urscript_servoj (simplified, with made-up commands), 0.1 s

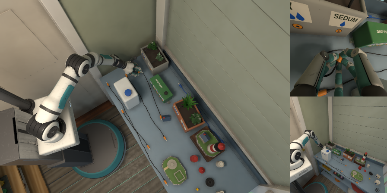R joints -44 74 75 -78 37 -115, 644 354 60, 62 -22 -75, -59 -76 -27, 9, tips 0 -12 145, 19 -6 144, 7 11 146, -8 11 145, -12 -4 145. Torso joints 874. Base. Camera 529 -333 1474, 7 32 -95, 95 -32 -4
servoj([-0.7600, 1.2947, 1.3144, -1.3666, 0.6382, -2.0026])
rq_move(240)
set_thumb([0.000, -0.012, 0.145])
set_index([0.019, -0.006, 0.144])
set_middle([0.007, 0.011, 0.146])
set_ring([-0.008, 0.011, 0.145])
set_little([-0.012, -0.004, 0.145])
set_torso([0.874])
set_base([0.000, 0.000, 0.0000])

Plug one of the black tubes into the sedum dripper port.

servoj([-0.7309, 1.2846, 1.3670, -1.5852, 0.5787, -2.0739])
rq_move(255)
set_thumb([-0.001, 0.005, 0.134])
set_index([0.004, -0.001, 0.135])
set_middle([-0.009, -0.010, 0.126])
set_ring([0.003, -0.008, 0.130])
set_little([0.007, 0.006, 0.130])
set_base([0.000, 0.000, -0.0004])
